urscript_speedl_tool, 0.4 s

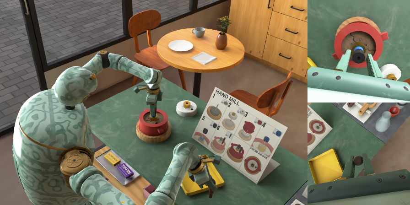R 226 1044 869, 55 83 4, 9 -1 -100, 21. L 0 1127 1430, 1 100 1, 22 -1 98, 42. Base. Camera 2034, 0 60 80, 100 0 0

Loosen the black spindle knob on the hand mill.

speedl(in_tool([0.000, 0.000, 0.000, 0.00, 0.00, 0.00]), a=5) # right
rq_move(255) # right
speedl(in_tool([0.000, 0.000, 0.001, 0.00, 0.01, 2.25]), a=5) # left
rq_move(158) # left
set_base([0.000, 0.000, 0.000])
